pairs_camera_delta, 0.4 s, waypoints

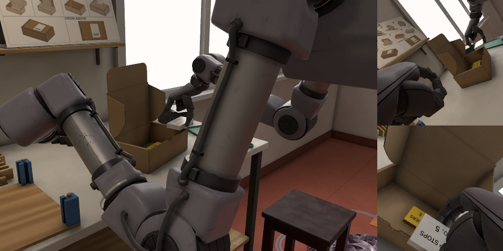R -33 -15 1186, -6 97 25, -87 -17 45, 47, tips 15 15 125, 23 77 125, 5 77 125, -12 43 56, -28 40 50. L -252 56 769, -5 72 69, 3 70 -72, 0, tips 33 -78 94, 26 -111 121, 5 -40 64, -11 -37 59, -27 -36 54. Base. Camera 472, 3 -95 -31

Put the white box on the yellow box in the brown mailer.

R: position x=-54 y=+4 z=+0 rotation rx=-0.1 ry=-0.1 rz=-0.1 grip=-15 thumb thumb_x=+0 thumb_y=+18 thumb_z=-3 index index_x=-1 index_y=-8 index_z=-1 middle middle_x=+0 middle_y=-9 middle_z=-2 ring ring_x=+0 ring_y=+0 ring_z=+0 little little_x=+0 little_y=+0 little_z=+0 | L: position x=+0 y=+0 z=+0 rotation rx=+0.1 ry=+0.0 rz=+0.0 thumb thumb_x=+0 thumb_y=+0 thumb_z=+0 index index_x=+0 index_y=-1 index_z=-1 middle middle_x=+0 middle_y=-1 middle_z=+0 ring ring_x=+0 ring_y=+0 ring_z=+0 little little_x=+0 little_y=+1 little_z=+0 | base forward=+0 left=+0 turn_left=+0.0
